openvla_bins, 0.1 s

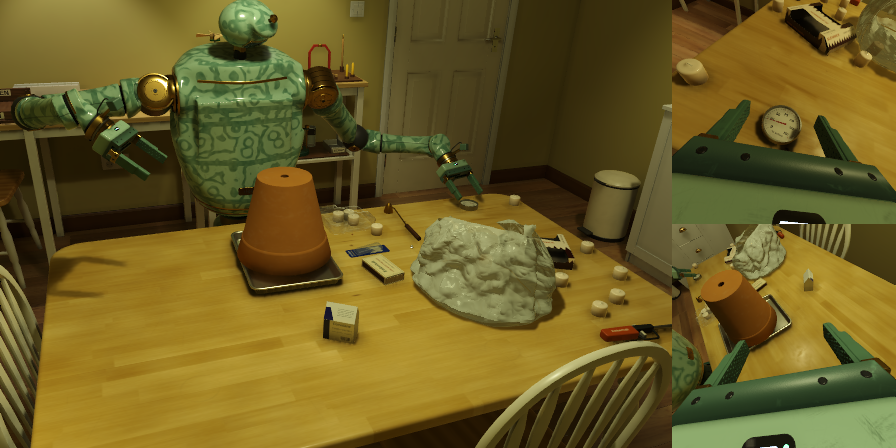R -418 -133 1356, 79 57 20, -8 43 -90, 104. L 449 -105 2014, 46 81 -36, -82 23 -53, 90. Base. Camera 810, 4 -90 -43

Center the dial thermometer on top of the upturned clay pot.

128 128 128 128 128 128 241 129 135 129 128 128 128 209 128 128 128
